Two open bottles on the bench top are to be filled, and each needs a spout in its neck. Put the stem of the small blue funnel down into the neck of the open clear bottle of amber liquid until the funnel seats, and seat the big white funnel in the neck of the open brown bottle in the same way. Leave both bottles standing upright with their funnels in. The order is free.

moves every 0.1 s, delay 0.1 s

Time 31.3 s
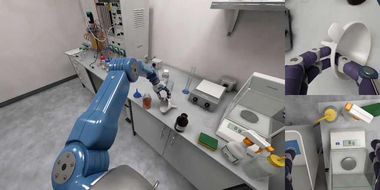C542 R641576295501600501427500569126t500425646i512574647m488574647e582523233 L543637391555579474420541455000t500506645i512490646m488493646e477550340

L501475495495494504500
L504471491491489507500
L508469487487484510500
L510469485484481512500
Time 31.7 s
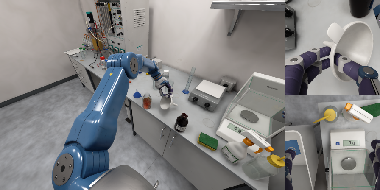C542 R641576295501600501427500569126t500425646i512574647m488574647e582523233 L545626389552580472424530443000t500506645i512490646m488493646e477545337

L511470484483479512500
L512470483482478513500
L512469482482477514500
L511470481482477515500
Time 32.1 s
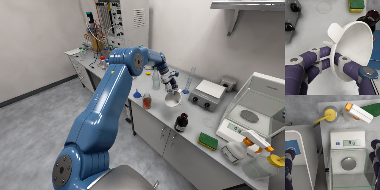C542 R641576295501600501427500569126t500425646i512574647m488574647e582523233 L551613382546582466443498418000t500506645i512490646m488493646e482539333

L511470481483477514500
L511471480484477514500
L509472479484477515500
L508474477484478516500
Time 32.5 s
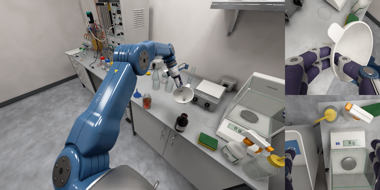C542 R641576295501600501427500569126t500425646i512574647m488574647e582523233 L557601375540583461478467408000t500506645i512490646m488493646e487534329

L505478475484480516500
L501483474486483515500
L496489473487487515500
L491494472488491515500
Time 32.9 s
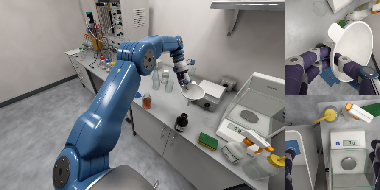C542 R641576295501600501427500569126t500425646i512574647m488574647e582523233 L560591366533582454513447416000t500506645i512490646m488493646e490531325

L487500474490496513500
L485505477492499510500
L488511484495501506500
L492514491498501503500
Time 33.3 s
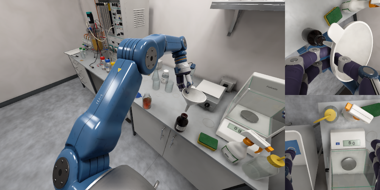C542 R641576296501600501427500569126t500425646i512574647m488574647e582523233 L556591357522581445527441424000t500506645i512490646m488493646e492529322

L495510495499500501500
hold
L498499498
hold
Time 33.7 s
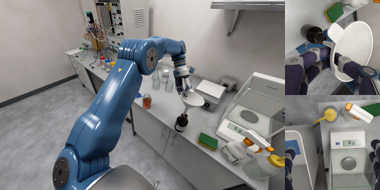C542 R641576295501600501427500569126t500425646i512574647m488574647e582523233 L555594356520580444528440425000t500506645i512490646m488493646e492529322

hold
L497500498501500497500
L496501498502500495500
L496503498502499495500
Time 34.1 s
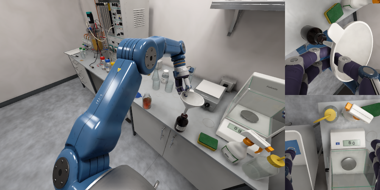C542 R641576295501600501427500569126t500425646i512574647m488574647e582523233 L555595356522580444526440424000t500506645i512490646m488493646e491529322

L497506498501499495500
L498510499
L498515499
L498520499
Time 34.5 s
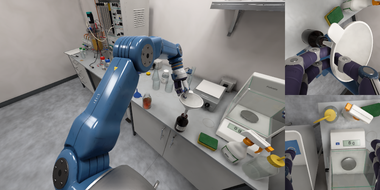C542 R641576295501600501427500569126t500425646i512574647m488574647e582523233 L555598357527579445523440424000t500506645i512490646m488493646e489528323

L498523498
L497522498
L497518498
L498514498
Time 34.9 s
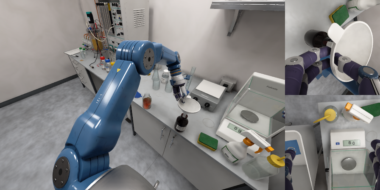C542 R641576295501600501427500569126t500425646i512574647m488574647e582523233 L555608357527579445523440424000t500506645i512490646m488493646e490531324

L498510498
L498506498
L498503498
hold
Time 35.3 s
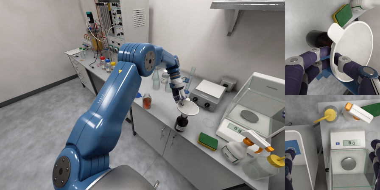C542 R641576296501600501427500569126t500425646i512574647m488574647e582523233 L555613357527579445523440424000t500506645i512490646m488493646e491533325

hold
hold
L498500498t500494497i500505498m500506498
Lt500501500i500501500m500501500
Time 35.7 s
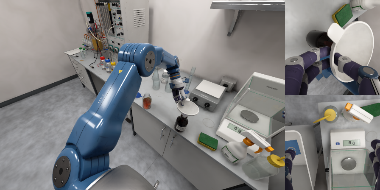C542 R641576296501600501427500569126t500425646i512574647m488574647e582523233 L555613357527579445523440424000t500506645i512490646m488493646e491533325

Lt500502500i500498500m500498500
Lt500504500i500496500m500496500
Lt500511500i500489500m500488500
Lt500517500i500485500m500484500
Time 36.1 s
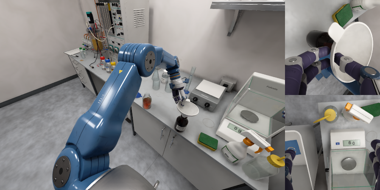C542 R641576295501600501427500569126t500425646i512574647m488574647e582523233 L555613357527579445523440424004t500510645i512487646m488490646e491533325

Lt500513500i500490500m500487500
Li500496500m500493500
Lt500502500
L496494502t500506500i500495500m500494500
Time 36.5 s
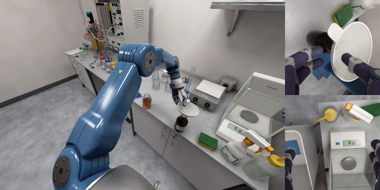C542 R641576295501600501427500569126t500425646i512574647m488574647e582523233 L555613357527579445523440424031t500524645i512476646m488477646e491533325

L493484508
L488476515500500499500
L483473521500499497500
L474480528501497491500
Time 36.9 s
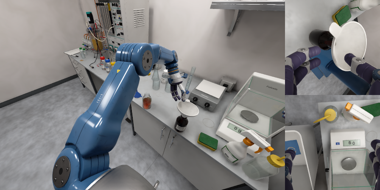C542 R641576296501600501427500569126t500425646i512574647m488574647e582523233 L552606362528579445522439424041t500530645i512472646m488471646e489533327

L464493535502495482500
L456505538503493476500
L452512538504491473500
L451516535506490474500
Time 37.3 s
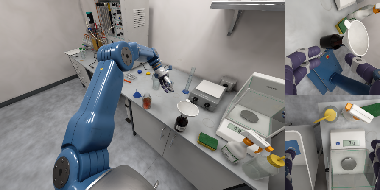C542 R641576295501600501427500569126t500425646i512574647m488574647e582523233 L538604378553569451511437423042t500530645i512471646m488471646e472535334

L452517533508489475500
L452517531509489477500
L452518529510489479500
L451518528512489480500
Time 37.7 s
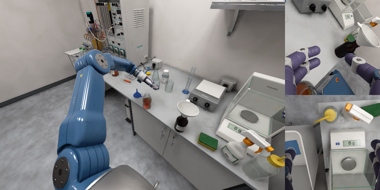C542 R641576295501600501427500569126t500425646i512574647m488574647e582523233 L519612394582548468500445417042t500530645i512471646m488471646e447545340

L450518527514488481500
L451517525516487483500
L452517522517487485500
L451518521519485486500
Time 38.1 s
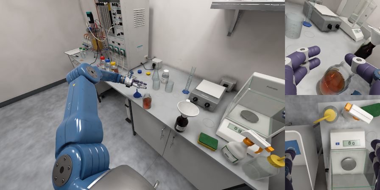C542 R641576295501600501427500569126t500425646i512574647m488574647e582523233 L498620407596526492502464407042t500530645i512471646m488471646e433559341

L454518519519484489500
L459520517518484492500
L467522515517485494500
L479522512514487496500
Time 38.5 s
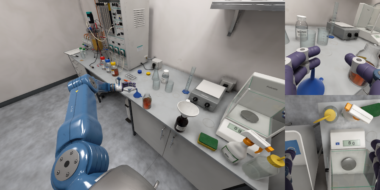C542 R641576296501600501427500569126t500425646i512574647m488574647e582523233 L480629418598509519520489403042t500530645i512471646m488471646e428572341

L492521509510490498500
L504517505505494500500
L512513502
L512507499
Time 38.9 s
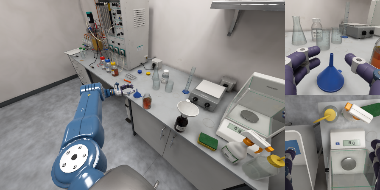C542 R641576295501600501427500569126t500425646i512574647m488574647e582523233 L477639423595503532532501405042t500530645i512471646m488471646e435583343

L506502497500500500500
hold
hold
hold
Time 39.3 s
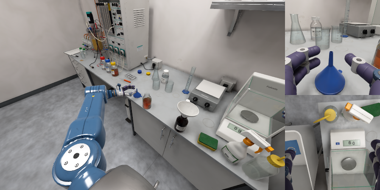C542 R641576295501600501427500569126t500425646i512574647m488574647e582523233 L480641423595503531531501405042t500530645i512471646m488471646e438586343

L501499498499499501500t500496500i500504500m500505500
L503501499
L506504500t500496500
L509505500t500496500i500504500m500505500
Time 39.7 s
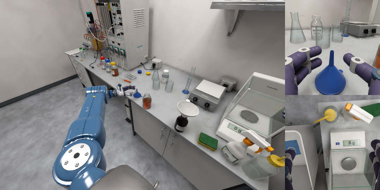C542 R641576296501600501427500569126t500425646i512574647m488574647e582523233 L481642424595504532532500405036t500527645i512474646m488475646e439587343

L509503499t500496500i500504500m500505500
L505500497t500496500m500505500
L502498496t500496500i500504500m500505500
Lt500496500m500505500
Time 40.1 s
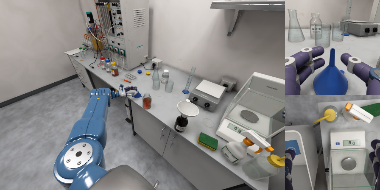C542 R641576295501600501427500569126t500425646i512574647m488574647e582523233 L484645425595504532532500405027t500522645i512478646m488480646e442591343

Lt500496500i500504500m500505500
Lt500496500i500504500m500505500
Lt500496500m500505500
Lt500496500i500504500m500505500
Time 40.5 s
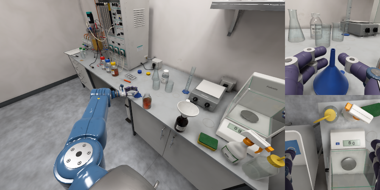C542 R641576295501600501427500569126t500425646i512574647m488574647e582523233 L484645425595504532532500405017t500518645i512482646m488485647e443591343

Lt500496500m500505500
Lt500496500i500504500m500505500
Lt500501501i500504501m500501500
hold
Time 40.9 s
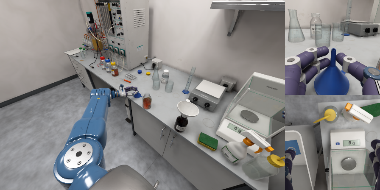C542 R641576295501600501427500569126t500425646i512574647m488574647e582523233 L484645425595504532532500405010t500514645i512486646m488489647e443591343

Lt500501500i500504500m500500499
Li500506500
hold
Li500505500
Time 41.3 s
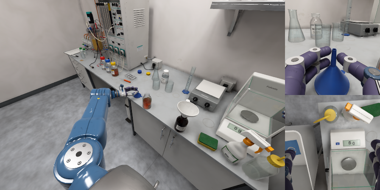C542 R641576295501600501427500569126t500425646i512574647m488574647e582523233 L484645425595504532532500405009t500516646i512491647m488489647e443591343

Lt500496499i500502499m500502500
Lt500493498i500503498m500504499
Lt500490496i500505497m500506498
Li500507496
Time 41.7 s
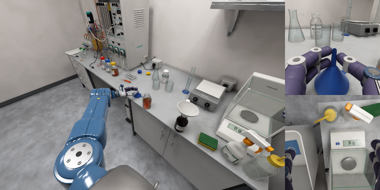C542 R641576295501600501427500569126t500425646i512574647m488574647e582523233 L484645425595504532532500405007t500515646i512491647m488490646e443591343

Lt500491497i500508497m500507498
hold
hold
L499491496m500506497
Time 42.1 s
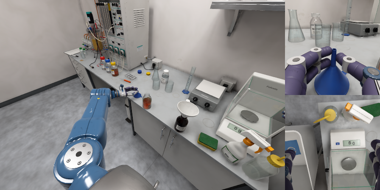C542 R641576295501600501427500569126t500425646i512574647m488574647e582523233 L484645425595504532532500405006t500514646i512491647m488490647e443591343

L499484497499499500500
L501479501493498500500
L503476506485497499500
L502480508478495499500
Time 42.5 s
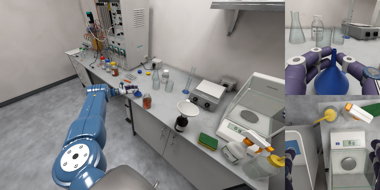C542 R641576295501600501427500569126t500425646i512574647m488574647e582523233 L485639427594506533534492406006t500514646i512492647m488490646e441585344

L501486508474494500500
L500490507472494500500
L500494505470493501500
L499498504470491501500
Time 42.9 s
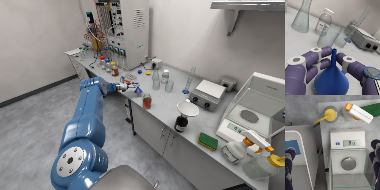C542 R641576295501600501427500569126t500425646i512574647m488574647e582523233 L486635432591518536540457419006t500514646i512492647m488490646e438575344

L498499503470490502500
L498500502470490502500
L498500501470489502500
L499501500471488503500
